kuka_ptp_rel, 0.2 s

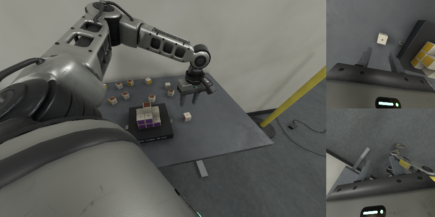R joints 123 78 -107 122 104 -99 -66, 339 -325 1011, 0 0 -100, -94 -34 0, 51. L joints 108 50 -118 106 97 -74 -66, 434 237 895, 0 1 -100, -88 47 1, 50. Torso joints 374. Base. Head 46 47. Camera 96 57 1247, 48 49 -73, 72 -70 0

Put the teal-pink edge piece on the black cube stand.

R: PTP_REL {A1 0.01, A2 0.08, A3 0.00, A4 0.04, A5 -0.02, A6 -0.01, A7 -0.04}
L: PTP_REL {A1 -2.73, A2 -0.89, A3 -0.58, A4 0.21, A5 -2.30, A6 2.37, A7 0.63}
